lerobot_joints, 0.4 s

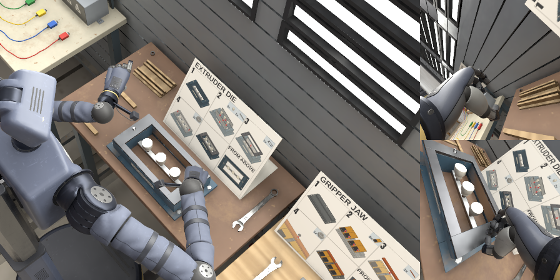R joints 45 69 -76 122 48 -39 23, 427 -201 925, 0 -1 -100, 77 64 -1, 14, tips 17 26 107, 17 68 108, 6 44 74, -10 40 66, -21 39 59. L joints 13 26 -45 119 -54 -90 61, 516 245 1019, 54 49 -69, -66 -26 -70, 42, tips 15 -8 119, 15 -86 121, 6 -44 74, -10 -40 66, -22 -39 60. Torso joints 799. Base. Camera -144 -776 2677, 37 33 -87, 74 -67 6
{"right_j1.pos": 45.5, "right_j2.pos": 68.7, "right_j3.pos": -76.2, "right_j4.pos": 121.6, "right_j5.pos": 47.9, "right_j6.pos": -39.5, "right_j7.pos": 22.8, "right_grip.pos": 15, "right_thumb_x.pos": 17.4, "right_thumb_y.pos": 26.2, "right_thumb_z.pos": 106.8, "right_index_x.pos": 17.1, "right_index_y.pos": 67.5, "right_index_z.pos": 107.9, "right_middle_x.pos": 6.2, "right_middle_y.pos": 43.7, "right_middle_z.pos": 74.1, "right_ring_x.pos": -9.8, "right_ring_y.pos": 39.9, "right_ring_z.pos": 65.8, "right_little_x.pos": -21.2, "right_little_y.pos": 38.9, "right_little_z.pos": 59.3, "left_j1.pos": 12.7, "left_j2.pos": 26.4, "left_j3.pos": -45.4, "left_j4.pos": 119.3, "left_j5.pos": -54.2, "left_j6.pos": -89.9, "left_j7.pos": 61.4, "left_grip.pos": 43, "left_thumb_x.pos": 15.1, "left_thumb_y.pos": -8.4, "left_thumb_z.pos": 118.6, "left_index_x.pos": 15.1, "left_index_y.pos": -86.2, "left_index_z.pos": 120.7, "left_middle_x.pos": 5.9, "left_middle_y.pos": -43.9, "left_middle_z.pos": 74.5, "left_ring_x.pos": -10.4, "left_ring_y.pos": -40.2, "left_ring_z.pos": 66.3, "left_little_x.pos": -21.6, "left_little_y.pos": -38.9, "left_little_z.pos": 60.2, "t1.pos": 799.0, "forward.pos": 0.0, "left.pos": 0.0, "turn_left.pos": 0.0}

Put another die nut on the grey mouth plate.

{"right_j1.pos": 45.4, "right_j2.pos": 68.6, "right_j3.pos": -76.3, "right_j4.pos": 121.5, "right_j5.pos": 47.8, "right_j6.pos": -39.4, "right_j7.pos": 22.8, "right_grip.pos": 15, "right_thumb_x.pos": 17.3, "right_thumb_y.pos": 25.4, "right_thumb_z.pos": 107.6, "right_index_x.pos": 17.1, "right_index_y.pos": 67.8, "right_index_z.pos": 107.8, "right_middle_x.pos": 6.2, "right_middle_y.pos": 43.8, "right_middle_z.pos": 74.3, "right_ring_x.pos": -9.8, "right_ring_y.pos": 40.0, "right_ring_z.pos": 65.9, "right_little_x.pos": -20.9, "right_little_y.pos": 39.0, "right_little_z.pos": 59.3, "left_j1.pos": 16.8, "left_j2.pos": 18.4, "left_j3.pos": -33.8, "left_j4.pos": 101.1, "left_j5.pos": -47.4, "left_j6.pos": -85.4, "left_j7.pos": 85.3, "left_grip.pos": 25, "left_thumb_x.pos": 16.0, "left_thumb_y.pos": -19.3, "left_thumb_z.pos": 108.0, "left_index_x.pos": 14.9, "left_index_y.pos": -78.7, "left_index_z.pos": 110.6, "left_middle_x.pos": 6.6, "left_middle_y.pos": -43.2, "left_middle_z.pos": 75.0, "left_ring_x.pos": -10.0, "left_ring_y.pos": -40.0, "left_ring_z.pos": 66.9, "left_little_x.pos": -21.3, "left_little_y.pos": -38.9, "left_little_z.pos": 60.0, "t1.pos": 799.8, "forward.pos": -0.1, "left.pos": 0.0, "turn_left.pos": 0.0}
